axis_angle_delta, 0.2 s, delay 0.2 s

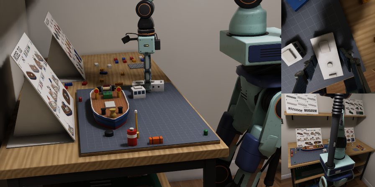R 378 -113 861, 0 0 -100, -19 -98 0, 68. Base. Camera 646 1596 1321, -13 -95 -28, -99 15 -4

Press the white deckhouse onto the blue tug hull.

position: 0.0 0.0 0.0; rotation: -0.99 0.12 0.03 0.5; gripper: 2.8
